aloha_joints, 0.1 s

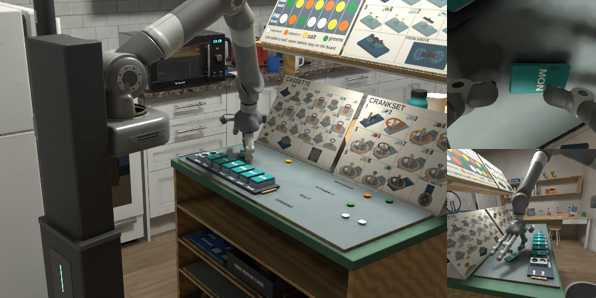R joints 12 54 24 99 -31 25 -35, 652 111 43, 15 18 -97, 60 76 23, 45, tips 0 -36 158, 30 125 157, 0 33 160, -30 125 157. Torso joints 916. Base. Camera -734 -1243 702, 65 69 -32, 73 -68 0
[0.210, 0.946, 0.416, 1.732, -0.545, 0.442, -0.604, 0.30, 0.000, -0.036, 0.158, 0.030, 0.125, 0.157, 0.000, 0.033, 0.160, -0.030, 0.125, 0.157, 0.916, 0.000, 0.000, 0.000]

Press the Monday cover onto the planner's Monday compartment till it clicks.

[0.208, 0.945, 0.415, 1.731, -0.545, 0.444, -0.603, 0.30, 0.000, -0.036, 0.158, 0.030, 0.124, 0.156, 0.000, 0.033, 0.160, -0.030, 0.125, 0.157, 0.916, 0.000, 0.000, 0.000]
